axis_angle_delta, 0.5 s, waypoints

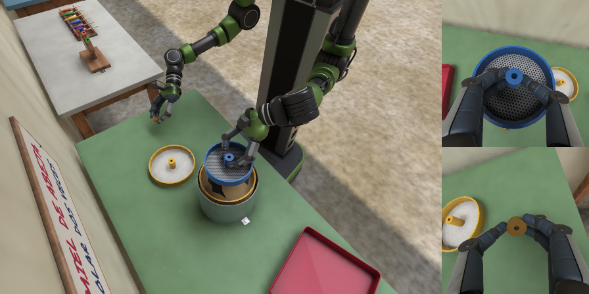R 502 -231 69, 73 -2 -69, -21 -96 -19, 24, tips 0 -21 145, 12 20 147, -12 20 146. L 556 184 242, 74 -9 -67, -13 -99 0, 17, tips 0 16 145, 12 -17 147, -12 -19 146. Base. Camera 872 429 840, -45 -39 -81, -66 75 0

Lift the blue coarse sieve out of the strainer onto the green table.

right position: 0.0 0.0 0.0; gripper: 0.9; thumb: 0.0 0.9 -0.2; index: 0.0 -1.0 -0.3; middle: 0.0 -0.7 -0.2
left position: -5.7 -5.9 2.9; rotation: -0.02 -0.01 -1.00 6.0; gripper: 0.2; thumb: 0.0 -1.0 -0.4; index: 0.0 0.9 -0.3; middle: 0.0 0.7 -0.2
base: 0.0 0.0 0.0
